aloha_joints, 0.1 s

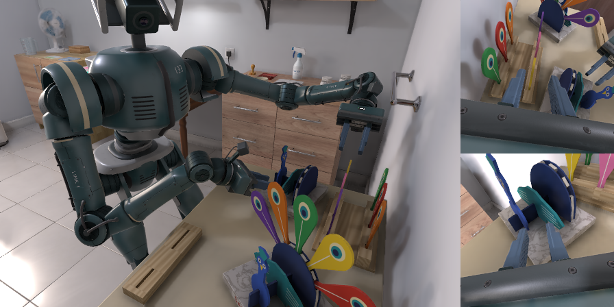R joints 22 8 -44 115 -144 59 -9, 417 118 65, 38 82 -42, 90 -43 0, 28. L joints 59 51 -36 76 -70 83 -57, 563 269 174, 24 -78 -58, -96 -29 0, 36. Torso joints 268. Base. Camera 797 -423 506, -61 63 -47, 71 70 1
[1.029, 0.891, -0.620, 1.321, -1.224, 1.442, -0.987, 0.33, 0.390, 0.148, -0.765, 2.009, -2.509, 1.034, -0.164, 0.25, 0.268, 0.000, 0.000, 0.000]

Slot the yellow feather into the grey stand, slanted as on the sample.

[1.011, 0.866, -0.634, 1.326, -1.243, 1.408, -0.989, 0.33, 0.390, 0.147, -0.765, 2.009, -2.509, 1.034, -0.164, 0.25, 0.268, 0.000, 0.000, 0.000]
